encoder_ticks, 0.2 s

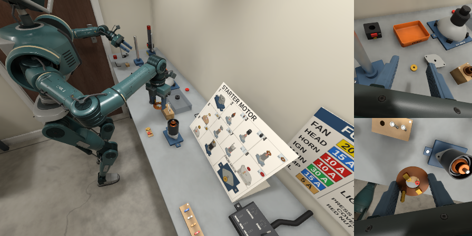R joints 77 60 -68 92 -95 102 -1, 479 -357 163, -1 1 -100, 52 -85 -1, 51. L joints -22 69 22 123 -100 44 -10, 455 334 163, 71 -41 -57, -50 -86 0, 49. Torso joints 411. Base. Camera 330 -933 673, 28 64 -71, 93 -37 3
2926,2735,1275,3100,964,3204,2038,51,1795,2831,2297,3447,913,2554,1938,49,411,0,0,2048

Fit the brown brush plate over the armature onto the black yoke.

2933,2739,1269,3005,945,3194,1729,46,1795,2831,2296,3447,913,2553,1939,49,411,0,0,2048
